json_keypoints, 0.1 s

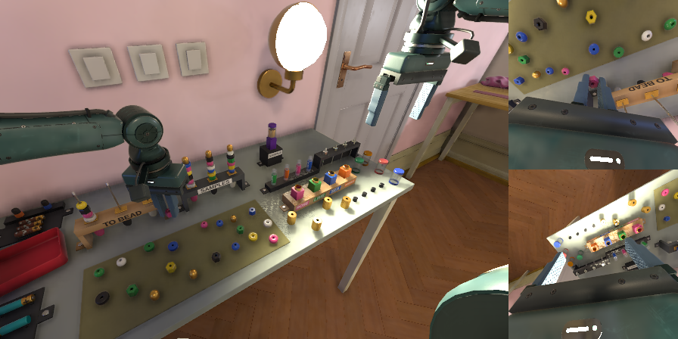R 439 -445 1031, 0 0 -100, 0 100 0, 110. L 491 61 845, 1 -1 -100, 37 93 0, 17. Base. Camera 113 -26 1208, 77 -24 -59, -30 -96 0
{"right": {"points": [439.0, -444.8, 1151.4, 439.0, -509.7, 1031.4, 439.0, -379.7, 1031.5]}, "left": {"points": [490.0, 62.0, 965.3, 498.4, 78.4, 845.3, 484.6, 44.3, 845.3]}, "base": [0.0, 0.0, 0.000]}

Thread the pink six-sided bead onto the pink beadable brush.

{"right": {"points": [439.0, -444.5, 1151.5, 439.0, -509.5, 1031.5, 439.0, -379.5, 1031.5]}, "left": {"points": [500.0, 102.5, 997.2, 503.0, 112.2, 877.2, 498.8, 92.3, 877.2]}, "base": [0.0, 0.1, 0.000]}
